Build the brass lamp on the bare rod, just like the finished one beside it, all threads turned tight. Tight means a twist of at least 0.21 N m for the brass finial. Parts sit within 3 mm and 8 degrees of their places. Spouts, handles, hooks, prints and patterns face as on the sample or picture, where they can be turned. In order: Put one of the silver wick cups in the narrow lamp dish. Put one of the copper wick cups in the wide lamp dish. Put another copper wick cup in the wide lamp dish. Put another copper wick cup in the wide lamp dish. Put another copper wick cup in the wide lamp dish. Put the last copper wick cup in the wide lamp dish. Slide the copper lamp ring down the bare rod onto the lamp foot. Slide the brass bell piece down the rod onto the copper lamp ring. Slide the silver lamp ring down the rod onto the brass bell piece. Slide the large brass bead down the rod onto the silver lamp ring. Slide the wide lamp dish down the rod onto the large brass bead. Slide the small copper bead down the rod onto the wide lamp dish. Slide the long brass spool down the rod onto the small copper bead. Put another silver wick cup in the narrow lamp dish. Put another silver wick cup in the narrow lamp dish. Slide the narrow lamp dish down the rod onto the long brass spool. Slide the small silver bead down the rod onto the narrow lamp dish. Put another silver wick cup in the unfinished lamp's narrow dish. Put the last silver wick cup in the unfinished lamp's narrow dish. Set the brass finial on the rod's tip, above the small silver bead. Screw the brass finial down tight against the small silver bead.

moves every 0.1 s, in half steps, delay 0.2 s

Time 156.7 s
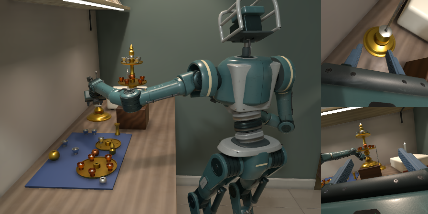C519 R554598615409463517518500598110e674644593 L407622609474567570594500535057e471589515

L479514399498482499500
L479514392498482499500
L479512392500482500500
L479512392500482500500
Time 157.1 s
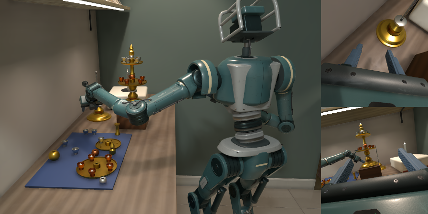C519 R554598615409463517518500598110e674644593 L403624590467567566589500545057e478600506

L479514392500482500500
L477514391500482500500
L477514391500482500500
L480514390500480500500
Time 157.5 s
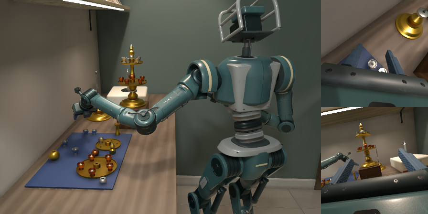C519 R554598615409463517518500598110e674644593 L399627567458567561582500557057e486606499

L480512390500480500500
L480512390500482500500
L479514392498482499500
L479514392498482499500
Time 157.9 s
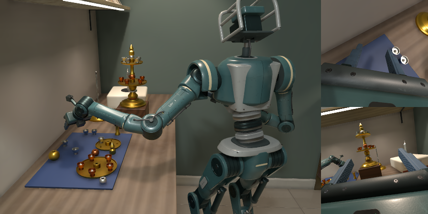C519 R554598615409463517518500598110e674644593 L394629543450567555574500568057e493609493

L480514390500482500500
L481514393500482500500
L483516404499484502500
L484518422499486502500
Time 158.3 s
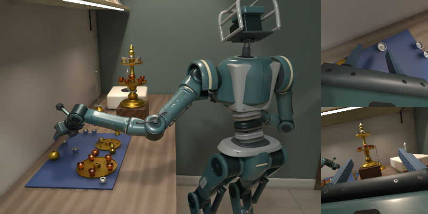C519 R554598615409463517518500598110e674644593 L389633516442567547563499578057e495607490

L491522453
L495520481498496499500
L498514495
hold
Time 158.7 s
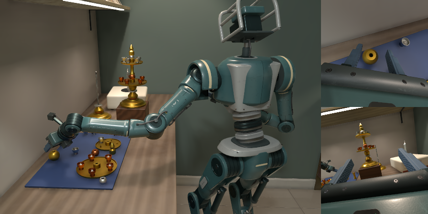C519 R554598615409463517518500598110e674644593 L387636502439567543557500582057e494607490

hold
hold
L500508500
L500518500
L500526500
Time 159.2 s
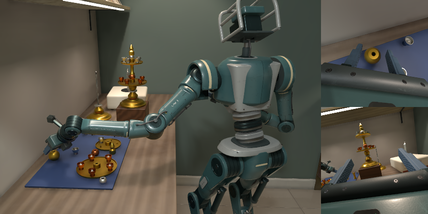C519 R554598615409463517518500598110e674644593 L386638502439567541556500583057e494607490

L500528500
L500526500
L500520500
L502510501
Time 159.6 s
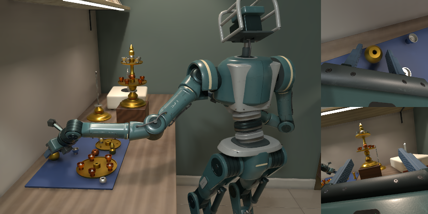C519 R554598615409463517518500598110e674644593 L386643502439567541556500583057e494608491

hold
L500500500
L498500499500500500476
hold
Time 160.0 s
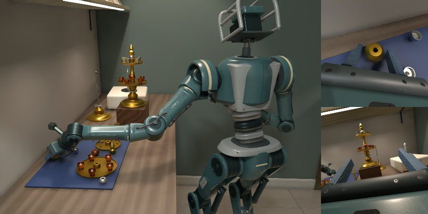C519 R554598615409463517518500598110e674644593 L387645502439567541556500583057e494609492

hold
hold
hold
hold
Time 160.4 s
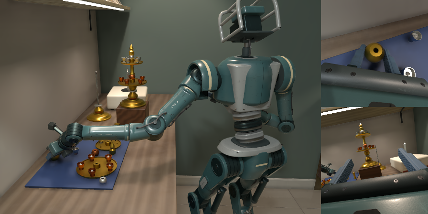C519 R554598615409463517518500598110e674644593 L386645502439567542556500583043e494609492

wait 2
L500490500
L500476504e501500498
L500460522500504500500
L500450543502508501500
L500450569502514501500
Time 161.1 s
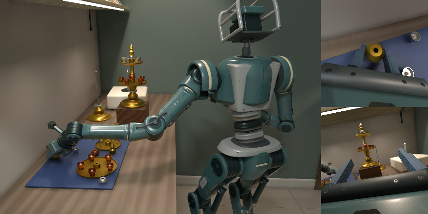C519 R554598615409463517518500598110e674645593 L386643502439567541556500583043e494609492

L502458591500518500500
L500470606499520502500
L501480610500520500500
L501488608500520500500
